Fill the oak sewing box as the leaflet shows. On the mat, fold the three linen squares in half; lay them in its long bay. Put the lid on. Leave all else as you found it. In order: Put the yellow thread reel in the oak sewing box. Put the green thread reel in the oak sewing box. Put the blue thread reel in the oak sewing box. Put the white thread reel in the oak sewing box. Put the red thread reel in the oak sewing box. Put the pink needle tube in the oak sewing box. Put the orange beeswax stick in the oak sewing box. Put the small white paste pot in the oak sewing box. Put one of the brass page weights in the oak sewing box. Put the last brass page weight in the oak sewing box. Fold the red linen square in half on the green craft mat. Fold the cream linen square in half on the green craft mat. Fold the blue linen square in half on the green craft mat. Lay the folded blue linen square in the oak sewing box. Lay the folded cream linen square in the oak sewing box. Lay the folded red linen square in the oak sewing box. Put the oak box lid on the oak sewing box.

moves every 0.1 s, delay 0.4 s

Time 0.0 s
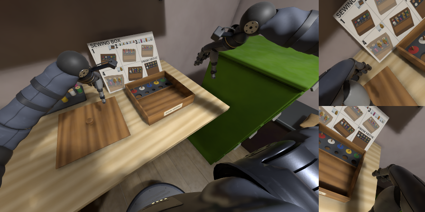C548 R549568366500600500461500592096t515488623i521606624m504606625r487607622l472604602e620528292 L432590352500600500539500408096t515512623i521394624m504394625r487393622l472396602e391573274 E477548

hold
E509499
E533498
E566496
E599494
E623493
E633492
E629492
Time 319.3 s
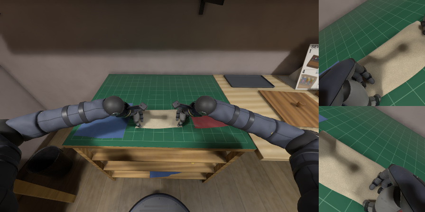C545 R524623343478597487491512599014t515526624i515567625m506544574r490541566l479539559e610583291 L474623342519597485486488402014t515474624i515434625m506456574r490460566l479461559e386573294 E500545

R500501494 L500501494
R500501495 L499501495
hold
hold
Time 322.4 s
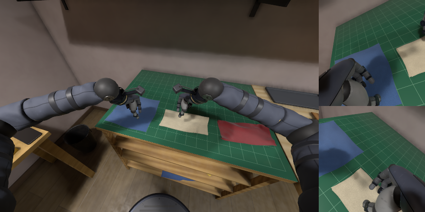C545 R524606345478597486491512599014t515526624i515567625m506544574r490541566l479539559e611575292 L473605343519597485486488402015t515474624i515433625m506456574r490460566l479461559e388565299 E500545

R503500500 L503500500
hold
hold
L499500500
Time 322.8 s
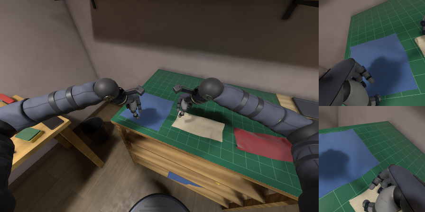C545 R524606345479597486491512599014t515526624i515567625m506544574r490541566l479539559e610575295 L474605343519597485486488402015t515474624i515433625m506456574r490460566l479461559e386565296 E500545

hold
hold
hold
R496503503501503500500t500498500i500502500 L497503510501503500500t500502500i500498500
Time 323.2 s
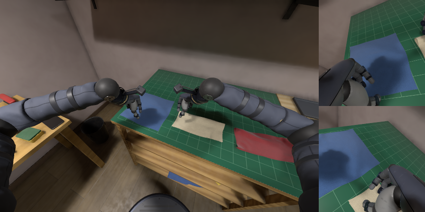C545 R524606345478597486491512599014t515526624i515567625m506544574r490541566l479539559e609575295 L474605343519597485486488402015t515474624i515433625m506456574r490460566l479461559e386565296 E500545

R492506507501506500500t500495500i500505500 L494506519501505500500t500504500i500495500
R489507509501507500500 L492507524501506499500i500496500
R489507509502507500500t500496500i500504500 L492507524502506499500t500504500i500496500
R490507508502507499500t500497500i500503500 L492507523502506499500t500503500i500497500
R490507508502507499500t500496500i499504500 L493507522502507499500t500504500i500496500
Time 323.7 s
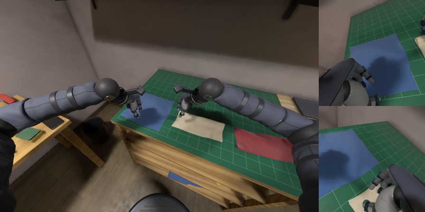C545 R523606346478597488494511599015t515525624i515568625m506544574r490541566l479539559e607576296 L473606346518597486483489402016t515475624i515432625m506456574r490460566l479461559e386566296 E500545

R490507509502507500500t500496500 L493507523502507499500t501504500i500496500
R490507509502507500500t500496500i499504500 L493507523502506500500t501504500i500497500
R490507509502507500500t500496500i500504500 L493507523502506500500t500504500i500497500
R490507508502507500500 L493507523502506499500t500504500i500497500
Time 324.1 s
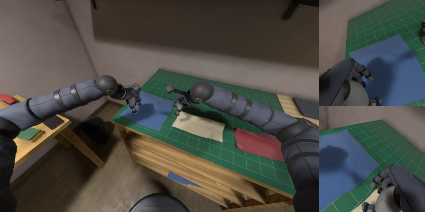C545 R519609349478597492504509600022t515521624i516573625m506544574r490541566l479539559e603578299 L470609355518597486475490404023t514479624i515427625m506456574r490460566l479461559e386567296 E500545

R490507508501508500500t500496500i500504500 L493507523502506499500t500504500i500496500
R490507509501507499500t500496500 L492507523502506499500t500503500i500496500e507500506
R490507509502507499500t500496500i500504500 L493507523502506499500t500504500i500496500
R490507508502507500500t500497500 L493506523502506500500i500497500
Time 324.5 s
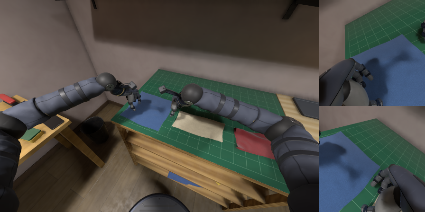C545 R515613354477597497515506599030t515516624i515578625m506544574r490541566l479539559e596581303 L467612366517598486465493407030t515484624i515422625m506456574r490460566l479461559e389569298 E500545

R490507508502507500500t500496500i500504500 L493507522502506500500t500504500i500496500
R491507508502507500500 L493507521502506499500t500503500
R494508505 L496508513
R498509502 L498509504
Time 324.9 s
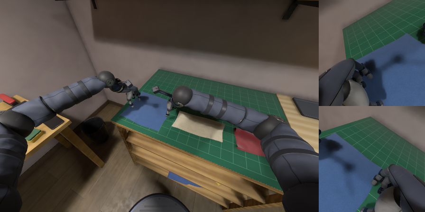C545 R511615357478597501525504597036t515512624i515582625m506544574r490541566l479539559e591582305 L464615375517598487457496410036t515488624i515418625m506456574r490460566l479461559e391570300 E500545

R500509500 L500509500
R500508499 L500508500
R500507500 L501506500
R500505500 L500505500
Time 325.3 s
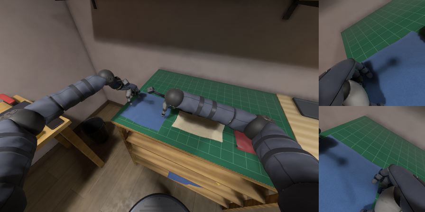C545 R507619361478597505533502594041t514508624i515585625m506544574r490541566l479539559e585584307 L462618383517598487450497413041t515492624i515415625m506456574r490460566l479461559e396572302 E500545

R500504500 L500504499
R500503499 L500504499
R500503500e500498501 L500504500
R500503500 L500504500
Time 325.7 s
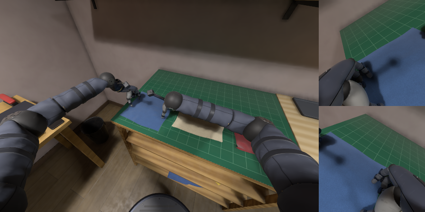C545 R507622361478597505533502594041t514508624i515585625m506544574r490541566l479539559e585586306 L462622383517598488450498413042t515492624i515414625m506456574r490460566l479461559e396573302 E500545

hold
R500503500
Ri501500500
hold
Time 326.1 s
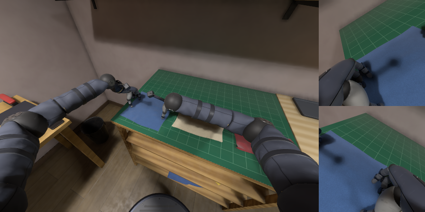C545 R507623361478597506533502594042t514508624i515586625m506544574r490541566l479539559e585586306 L462623383517598488450498413042t515492624i515415625m506456574r490460566l479461559e396574302 E500545

Rt501501500i501499500 Lt500499500i500501501
Ri500498500
R499503499t500501500 L499503499
R499503498t500505500i500494500m500500499 L499504498t500494500i500506500m500500499
Rt500503500i500496500m500499500 L499504498t501488499i501513499m500500497r500500497l500500498
R499503498t500504500i500494500 L499504498498500501500t501481498i502521497l501500497
R499503497t500509500i501487500m500500497r500500498l500501498 L498504497t501482498i502523497m500500497r500500497
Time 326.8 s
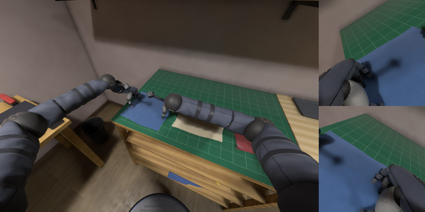C545 R507624361478597506533501594041t515509624i515585625m506544574r490541566l479539559e585586306 L462623383517598489450499413041t515491624i515415626m506456574r490460566l479461559e396574302 E500545

R499503496t501515499i502481499m500500497r500500497l501500497 L498503497m500500497r500500497l501499497
R499503496498500500500t501514499i502481499m500500497r500500497l501501497 L498502497i500508499l500500498
Rt501516497i501479497m500500497r500500497l501501497 Lt500502500i500499500m500500499r500500499l501500500
R498502497t499491501i498505501m500500503r500500502l500500502 L499501498t499511502i499490502m500500502r500500502l500500502
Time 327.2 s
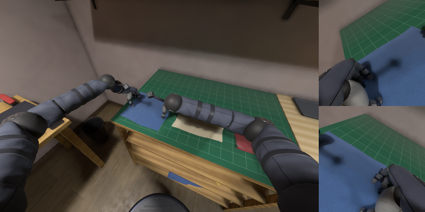C545 R507624361478597507533501594037t515512624i515586625m506543574r490541566l479539559e585586306 L461623383517598488450498413020t516476623i516427625m506456572r490460563l479461557e396574302 E500545

Ri498511501r500499503l500499503 Lt499515502i499486502l500501503
Ri498515501m500500503 Lt499515502i498485502m500500502r500500502
Ri499513500m500501501r500500502l500500502 Lt499512501i498486502m500500504r500500502l500500502
R501503502i498511500 Lt500504500i499488501r500500502l500500502
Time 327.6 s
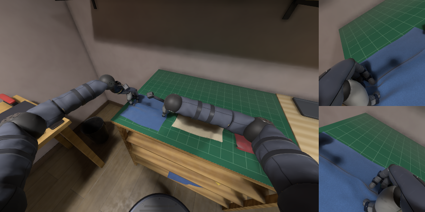C545 R507624360478597506533502594010t516530622i517566624m506543570r490541562l479540556e585586306 L461624382517598487450497413009t516470622i517436623m506456569r490460561l479461555e395574302 E500545

Ri499509500 Li499487501r500500502
Lt500498500
Lt500499500i499489500
Ri499506501
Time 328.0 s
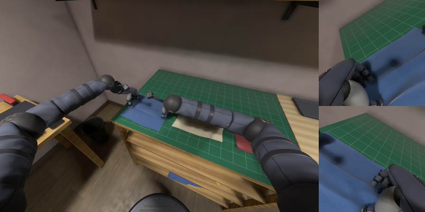C545 R506624359478597505533502594030t515516625i515578625m506544574r490540566l479539560e585587307 L461623382517598487450497413030t515487625i515426625m507456574r490460565l479461559e395574302 E500545

Li499490500
hold
R502501502 L500501502
R502497502t500499500 L500497502t500502500i499492500
